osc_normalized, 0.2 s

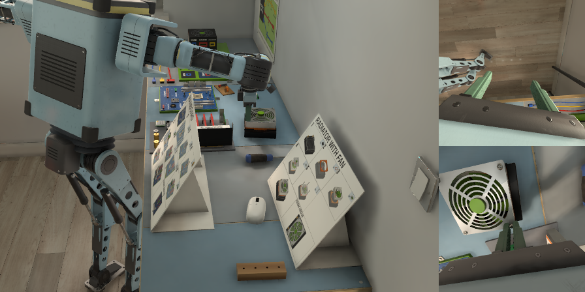R 408 -391 80, 1 1 -100, -81 -59 -1, 8. L 241 419 263, 0 1 -100, 91 41 1, 82. Base. Camera -1086 -1295 1021, 70 49 -53, 58 -81 2

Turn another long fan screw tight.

[0.003, 0.004, 0.002, 0.003, 0.002, -0.651, 1.00, 0.000, 0.000, 0.000, 0.000, 0.000, 0.000, -0.49, 0.000, 0.000, 0.000]
